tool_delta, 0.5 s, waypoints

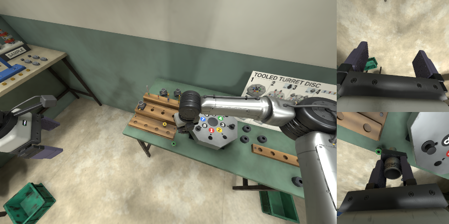R 75 480 243, 0 100 0, 96 0 27, 32. L -359 331 129, 17 98 11, 54 0 -84, 94. Base. Head 0 55. Camera 627, 0 82 57, 100 0 0

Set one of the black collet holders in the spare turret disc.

R453606464500500567469 L500501501 B500500500 E499500
